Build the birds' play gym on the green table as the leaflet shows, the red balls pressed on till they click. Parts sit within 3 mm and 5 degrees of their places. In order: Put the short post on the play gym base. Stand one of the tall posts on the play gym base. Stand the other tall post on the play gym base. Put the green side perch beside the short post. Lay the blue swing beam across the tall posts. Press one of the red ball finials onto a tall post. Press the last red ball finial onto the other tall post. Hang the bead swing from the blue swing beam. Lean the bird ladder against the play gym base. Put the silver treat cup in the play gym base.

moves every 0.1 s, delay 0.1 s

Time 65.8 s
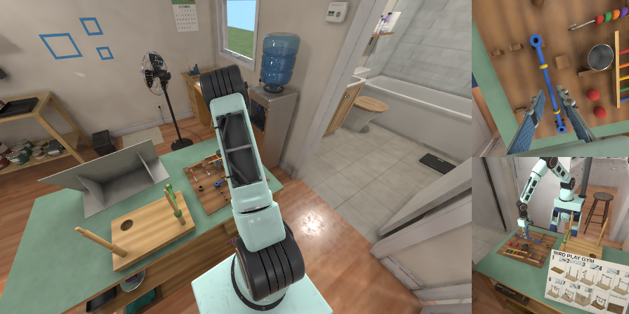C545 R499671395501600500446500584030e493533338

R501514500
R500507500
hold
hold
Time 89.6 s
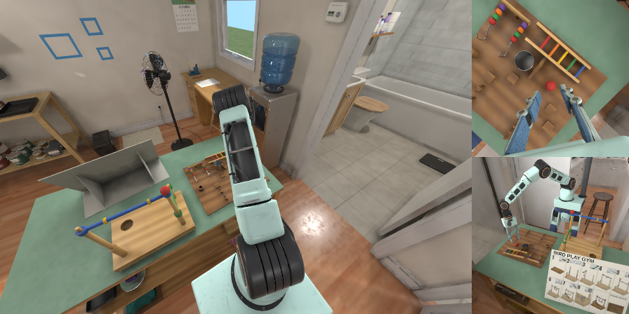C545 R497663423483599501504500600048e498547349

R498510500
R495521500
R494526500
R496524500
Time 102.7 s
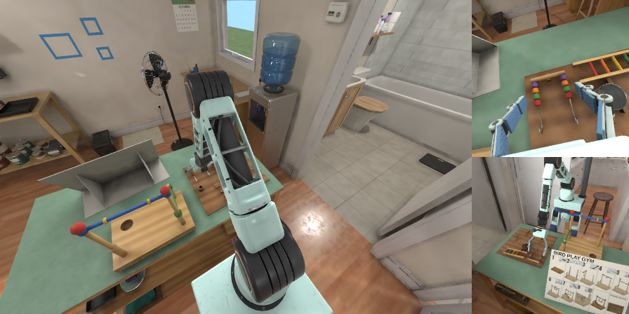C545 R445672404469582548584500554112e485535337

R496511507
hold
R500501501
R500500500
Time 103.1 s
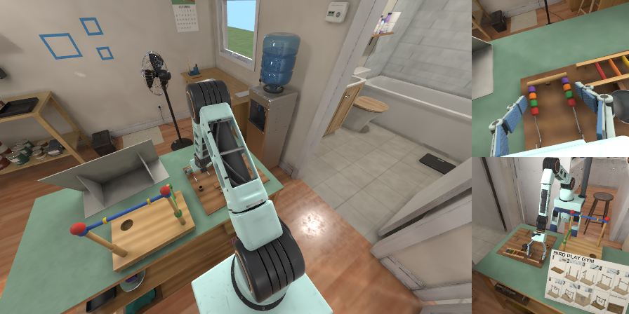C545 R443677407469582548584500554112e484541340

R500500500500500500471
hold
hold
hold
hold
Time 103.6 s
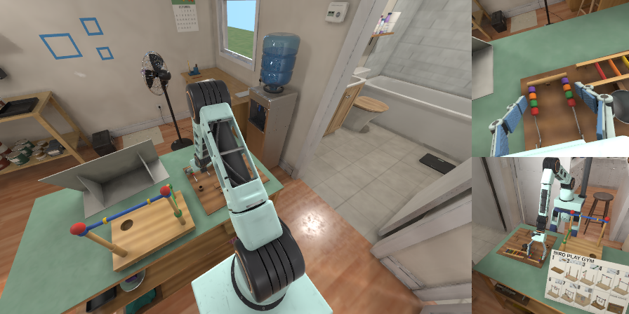C545 R443677407469582548584500554112e484541340

hold
hold
hold
hold
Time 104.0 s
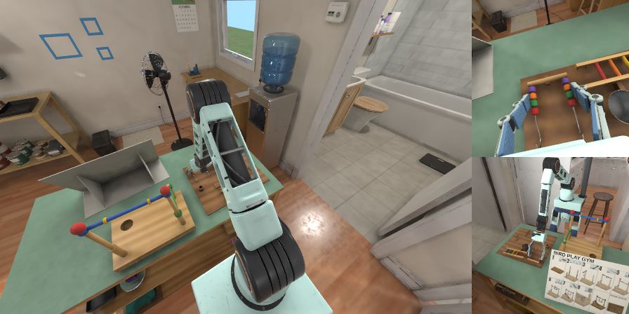C545 R443677407469582548584500554095e484541340

hold
R499487499
R498473498498500499500
R496462491492500495500
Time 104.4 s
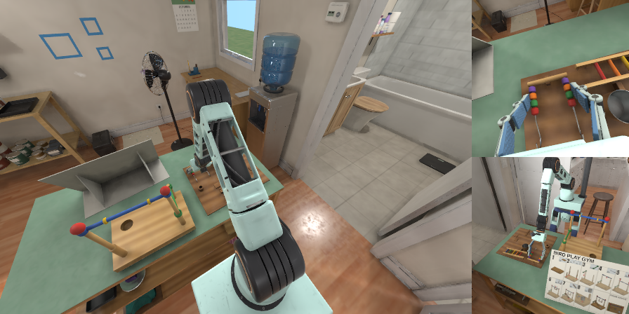C545 R443675407468582548584500554095e484539339

R495460485487500492500
R492459480485500490500
R490460476484500490500
R487463473484500490500e501487486
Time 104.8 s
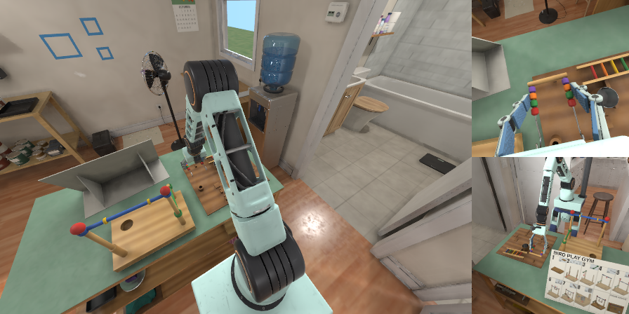C545 R441658401477591534584500554095e487527330

R487465471484500490500e498492490
R486467469484501490500e493496492
R484469465484501490500
R484472463484500490500
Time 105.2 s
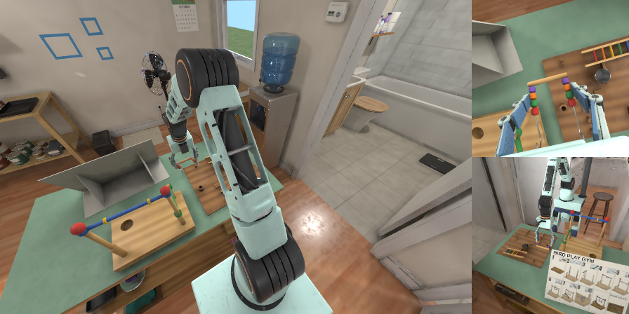C545 R435642389491599512585501553095e486522325

R483475462484500490500
R482479461484500490500
R482483459484500490500
R481487457483500490500
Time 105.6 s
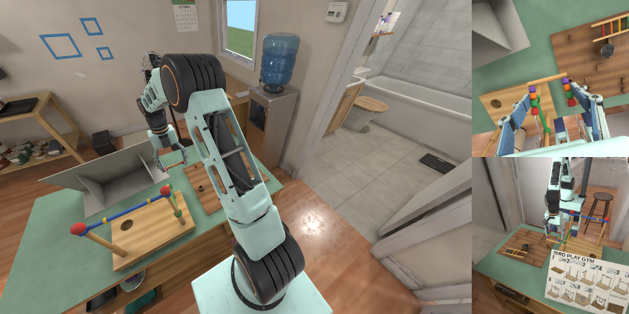C545 R428631372506599490585500553095e480524323

R481491457483500490500
R480497456484500490500
R481502455484501490500
R482507455484501490500
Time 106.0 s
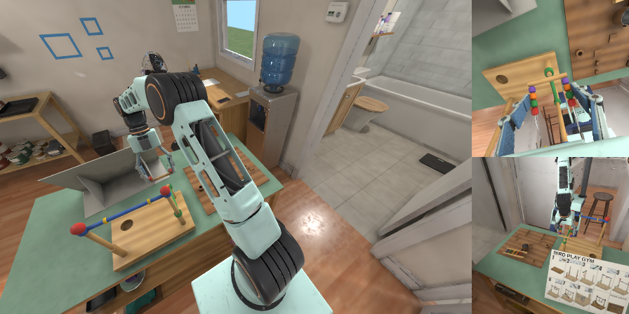C545 R420627354520592467585501553095e470533325

R483512457484500490500
R485517459484500491500
R487520460484501491500
R491521464486501491500
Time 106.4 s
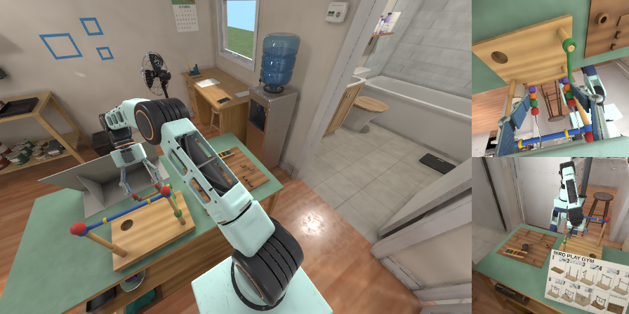C545 R412632335533578447585500552095e459547327

R494519471488500493500
R497516477490500495500
R500512482493501496500
R502507488496501497500
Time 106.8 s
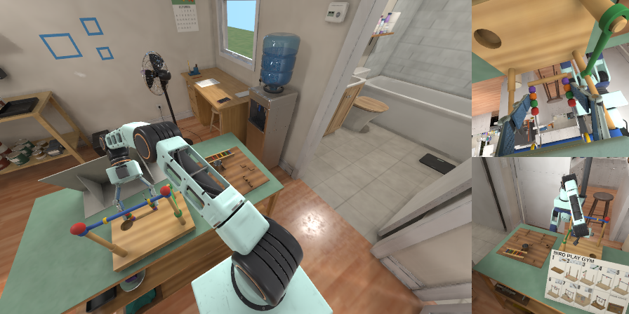C545 R409640321541562433585500552095e451562328

R502502493497500499500
R501501496
R501501498499500499500
hold
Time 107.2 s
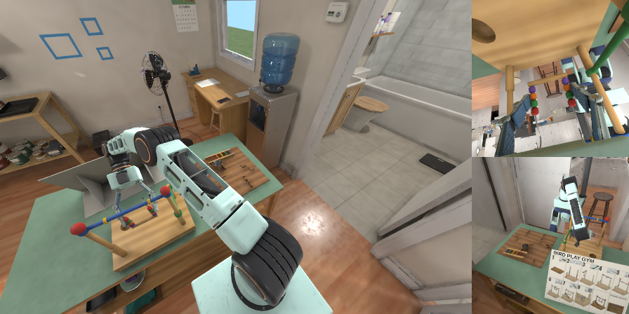C545 R410642318542558430586500552095e450564328

hold
hold
R507500489
R514500478
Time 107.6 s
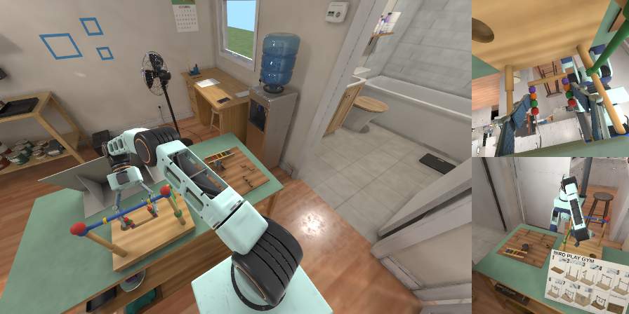C545 R410642317542557430586500552095e450565328

R517497473
R515493474499500500500
R511486480
R507480488
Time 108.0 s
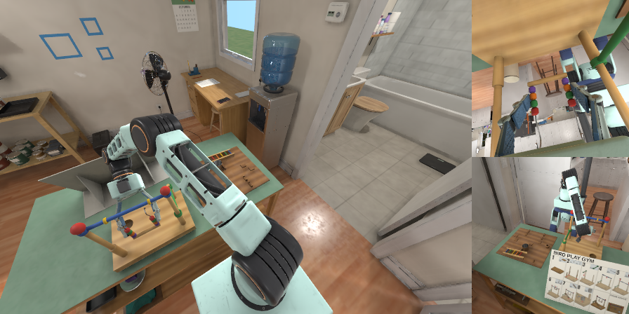C545 R416641307542557430586500551095e454553326

R502478497
R498480503
R495486508
R494493510
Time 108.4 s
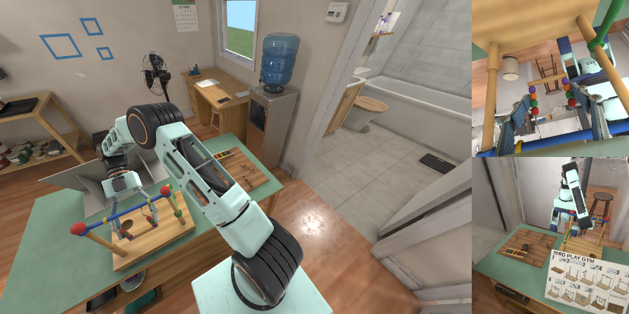C545 R418632305542557429586500551095e457546324

R495499510
R495504508
R496507506
R497509505
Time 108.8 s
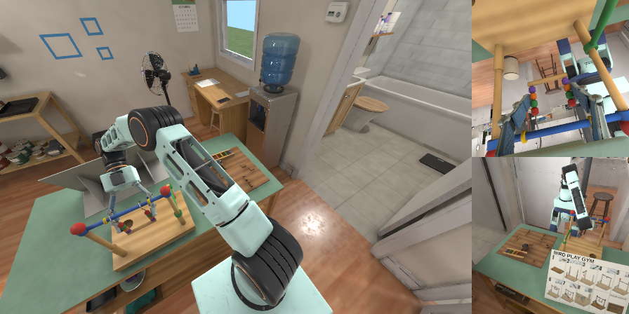C545 R415631309542557429586500551095e455549325

R498509503
R499508501
hold
R500501500
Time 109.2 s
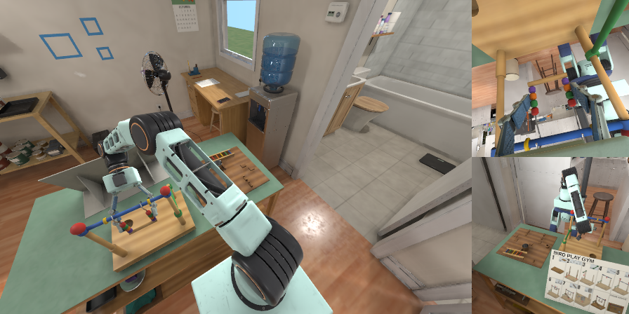C545 R414635310542556429586500551095e454553326

hold
hold
R500500500500500500521
hold
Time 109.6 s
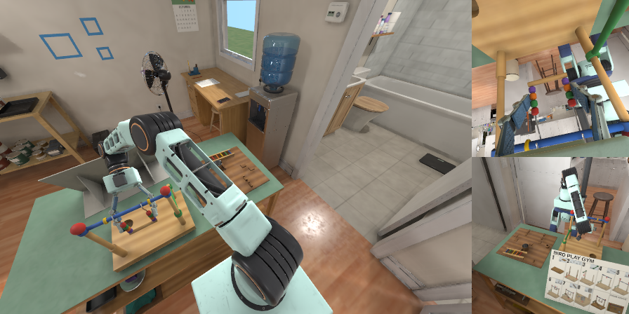C545 R414635310542557429586500551095e454553326

hold
hold
hold
hold
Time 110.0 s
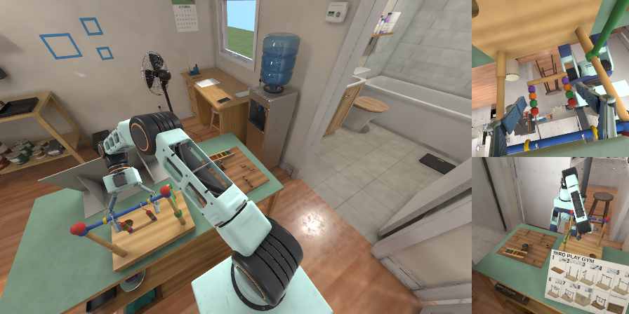C545 R414635310542557429586500551116e454553326

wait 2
R494492510
R489485519
R490486523501500501500
R496489523502500502500
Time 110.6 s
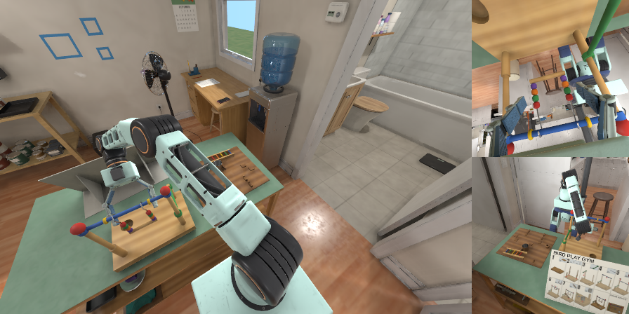C545 R411631315542557429586500551116e453555326

R507495529504500505500
R517502537507499508500
R524505544509498511500
R526506545510498511500
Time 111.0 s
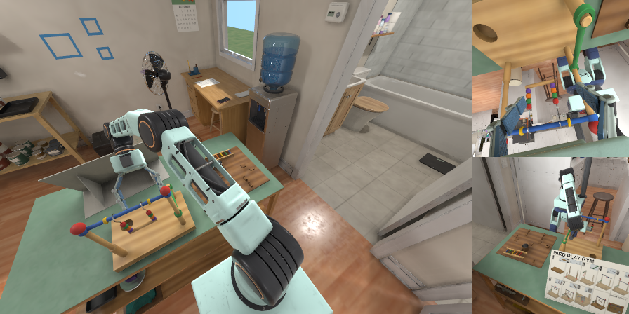C545 R416630329537566435585504553116e457553329

R527507546511498511500
R527508546511498511500e530478508
R527508546512499510500e530480507
R527508545512500509460
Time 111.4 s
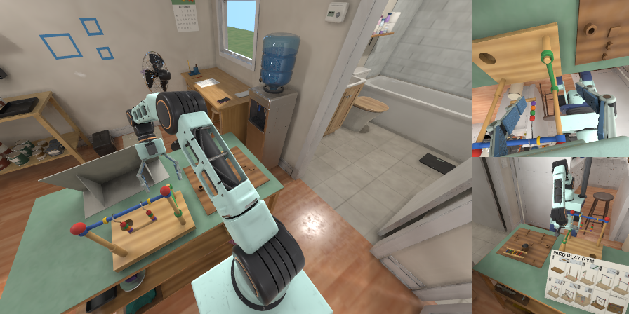C545 R428633350526581447582510556116e469543333

R527508545513501508460
R528509546513501508460
R528510545512501508460
R528511545513501508460
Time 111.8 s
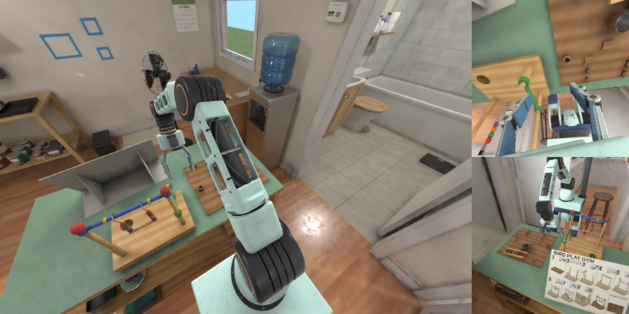C545 R439637369515591462582510557084e480536335

R528511545513502508500
R528511545513502508500
R528512545513501508500
R527512544512501508500
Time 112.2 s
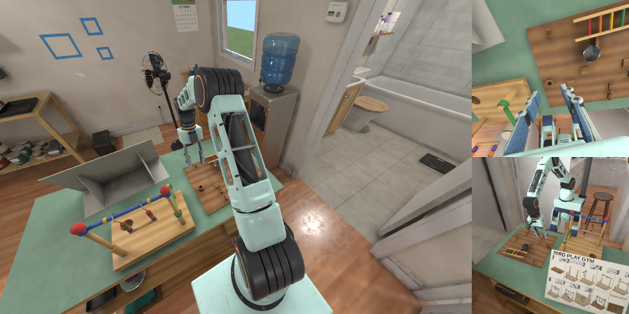C545 R452642389503598480582509557051e490533337

R528512544512502509500
R528514544513502509500
R528515544513502508500
R526516543513501508500
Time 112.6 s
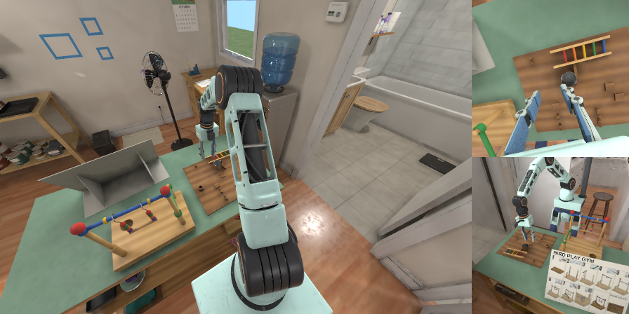C545 R464648408490599498582510557051e501533340

R524517541512501508500
R523519539511501507500
R518518533509501506500
R513517525506501504500
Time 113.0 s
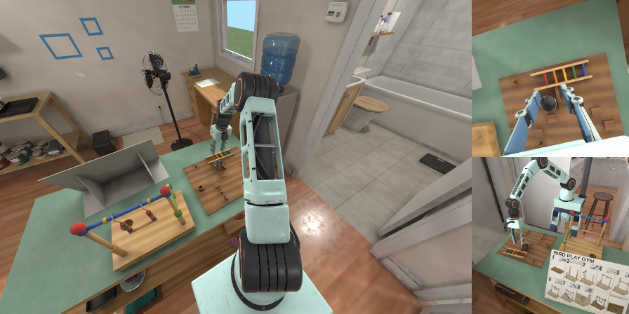C545 R475655426479597514582509557051e511538345

R508515517504501502500
R503513511
R500508505
R500504502500500500500
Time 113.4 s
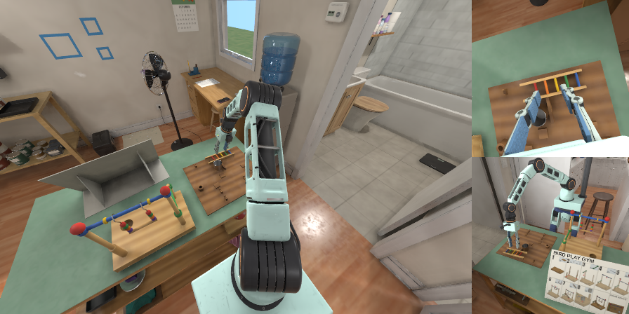C545 R478661432477596518582509557051e516545350

hold
R500501500
hold
hold
R498510502499500499500
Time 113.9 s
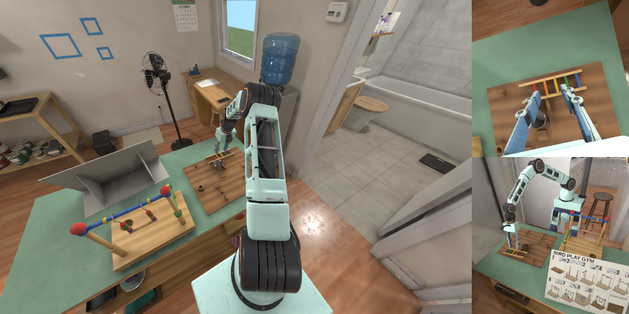C545 R478662433477596518582509557051e516546350

R495521504498501499500
R494527504498501499500
R495525504498501499500
R496519503
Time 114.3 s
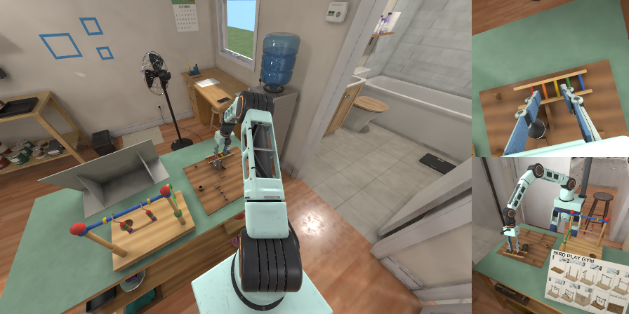C545 R476671434478596516582509556051e513552353

R497514502
R498507501
R499502501
hold
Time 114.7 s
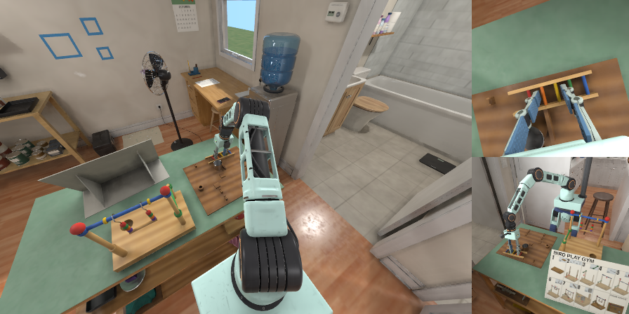C545 R475676435479597515583510555051e511558355

R500500500500500500476
hold
hold
hold
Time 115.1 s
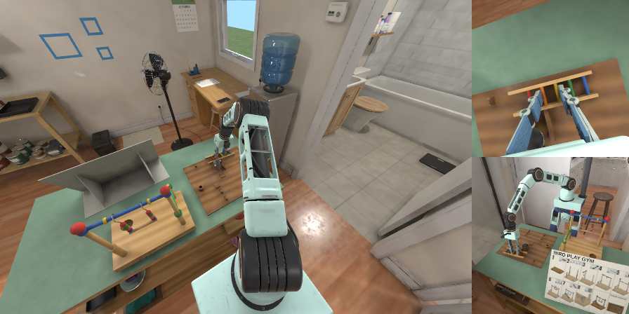C545 R475676435479597515583510555039e511558355

hold
hold
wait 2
R499486500
R498472499500499500500
